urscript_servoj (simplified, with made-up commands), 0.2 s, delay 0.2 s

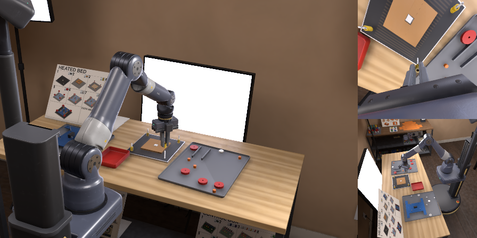R joints 9 49 73 0 57 -60, 577 -84 84, 0 0 -100, 77 -63 0, 11. Torso joints 499. Base. Camera -966 -744 976, 85 33 -42, 37 -93 3
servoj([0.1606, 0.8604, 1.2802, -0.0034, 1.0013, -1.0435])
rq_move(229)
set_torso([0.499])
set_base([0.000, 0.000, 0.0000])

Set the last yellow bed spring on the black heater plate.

servoj([0.1600, 0.8714, 1.2840, -0.0014, 0.9882, -1.0364])
rq_move(255)
set_base([0.000, 0.000, 0.0002])
